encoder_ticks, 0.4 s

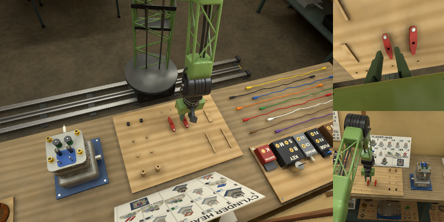R joints -10 58 101 1 21 -9, 866 137 45, 0 0 -100, 30 -95 0, 30. Torso joints 853. Base. Camera 1339 -40 864, -53 9 -85, 4 100 9
1939,2707,3198,2054,2286,1949,30,853,0,0,2048

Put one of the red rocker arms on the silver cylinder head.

1939,2721,3194,2055,2276,1949,30,853,0,0,2048
